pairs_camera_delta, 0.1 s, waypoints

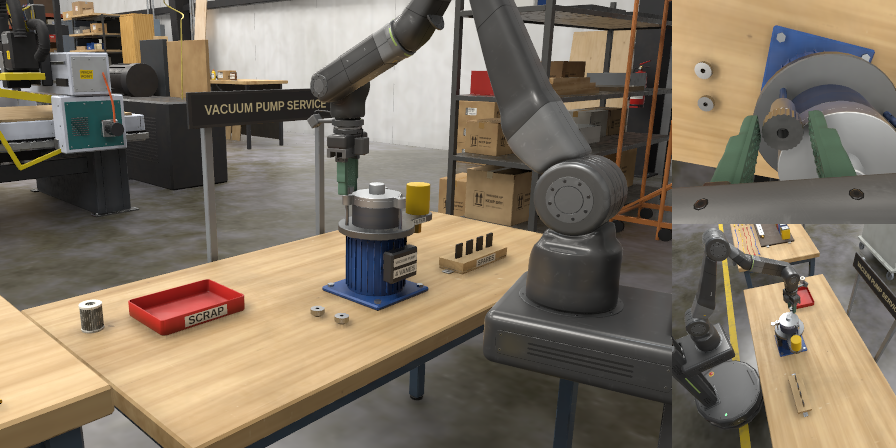R 26 -81 1364, 0 97 25, 46 -22 86, 37. Base. Camera 514, 0 -97 -25

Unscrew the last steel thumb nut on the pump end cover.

position x=+0 y=+0 z=-1 rotation rx=+0.0 ry=+38.7 rz=+9.8 | base forward=+0 left=+1 turn_left=+0.0
